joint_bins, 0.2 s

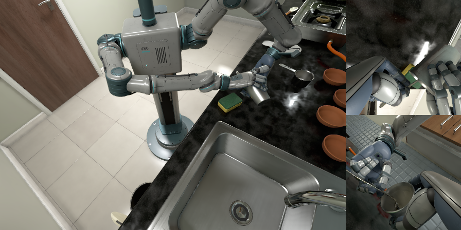R joints 95 -11 79 87 -19 21 -83, 364 417 1011, 22 71 -67, 0 68 73, 55, tips 15 9 123, 21 80 123, 4 79 123, -12 78 120, -28 76 108. L joints 147 11 -71 116 87 -111 40, 300 406 1002, 32 -93 -16, -6 -19 98, 0, tips 14 -41 121, 23 -54 121, 6 -54 122, -8 -28 65, -17 -31 57. Torso joints 759. Camera 821 68 1534, -58 -2 -81, 9 99 -9

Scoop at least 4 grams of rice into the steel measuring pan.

128 128 128 129 128 128 128 112 128 128 128 128 128 128 128 128 128 128 128 128 128 128 128 130 130 124 136 134 133 105 0 128 129 128 128 128 128 128 128 128 128 128 128 128 128 128 128
